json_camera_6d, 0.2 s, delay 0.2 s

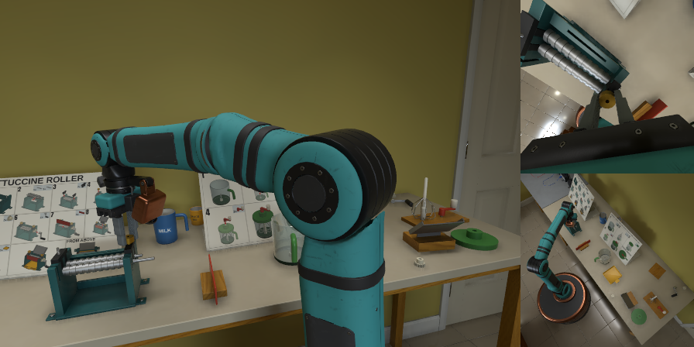R -327 158 775, 3 97 23, 41 -22 88, 27. Base. Camera 472, -3 -97 -23
{"arm": {"position": [-0.327, 0.158, 0.775], "rotation": [-0.910, -0.067, 0.409, 0.413, -0.223, 0.883], "gripper": 0.027}, "base": [0.000, 0.000, 0.000]}

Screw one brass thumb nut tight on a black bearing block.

{"arm": {"position": [-0.327, 0.159, 0.775], "rotation": [-0.917, -0.061, 0.394, 0.398, -0.224, 0.890], "gripper": 0.042}, "base": [0.000, 0.000, 0.000]}
